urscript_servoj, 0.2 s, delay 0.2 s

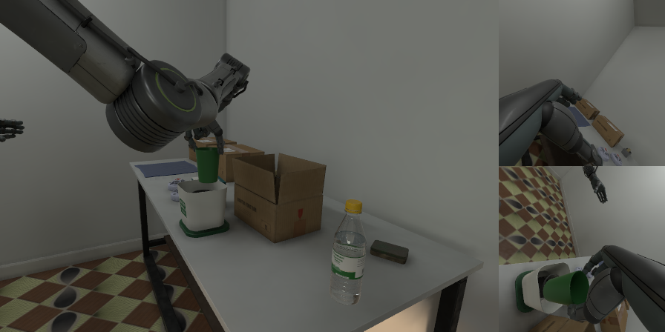R joints 28 35 81 68 -81 -86, 702 -386 268, 40 -4 -92, 11 99 0, 45, tips 18 12 148, 18 97 149, 8 53 75, -12 51 67, -26 50 61. L joints 3 28 86 127 -22 -28, 663 364 291, 56 -81 -17, -82 -50 -29, 114, tips 18 13 147, 25 -124 148, 5 -124 149, -15 -125 145, -33 -123 122. Torso joints 908. Camera -63 -742 407, 94 27 -22, 28 -96 2
servoj([0.4826, 0.6050, 1.4109, 1.1872, -1.4147, -1.4988]) # right
rq_move(155) # right
set_thumb([0.018, 0.012, 0.148]) # right
set_index([0.018, 0.097, 0.149]) # right
set_middle([0.008, 0.053, 0.075]) # right
set_ring([-0.012, 0.051, 0.067]) # right
set_little([-0.026, 0.050, 0.061]) # right
servoj([0.0469, 0.4934, 1.5041, 2.2154, -0.3802, -0.4823]) # left
rq_move(0) # left
set_thumb([0.018, 0.013, 0.147]) # left
set_index([0.025, -0.124, 0.148]) # left
set_middle([0.005, -0.124, 0.149]) # left
set_ring([-0.015, -0.125, 0.145]) # left
set_little([-0.033, -0.123, 0.122]) # left
set_torso([0.908])

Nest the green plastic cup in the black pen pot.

servoj([0.5605, 0.5341, 1.3277, 1.1161, -1.4197, -1.5197]) # right
rq_move(189) # right
set_thumb([0.018, 0.024, 0.147]) # right
set_index([0.019, 0.085, 0.148]) # right
servoj([0.0458, 0.4940, 1.5061, 2.2151, -0.3804, -0.4816]) # left
